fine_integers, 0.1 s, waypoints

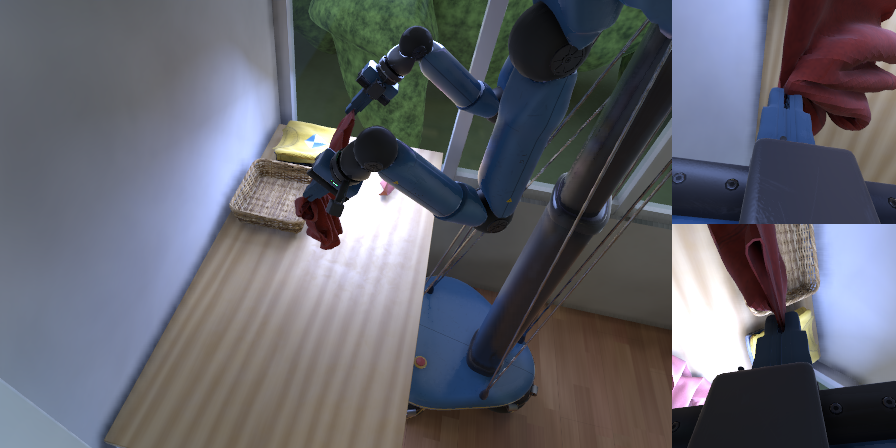R 465 31 369, 54 28 -80, 80 15 59, 4. L 414 340 370, 60 -6 -80, -80 -14 -59, 3. Base. Camera 85 929 1036, 27 -60 -75, -89 -45 3
46502,3065,36904,16966,21669,8422,367,41355,33978,37025,-20019,17725,-7307,265,0,0,0

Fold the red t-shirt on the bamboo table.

46431,3310,36982,17028,21771,8289,37,41339,34314,36993,-20030,17706,-7345,163,-820,5120,274
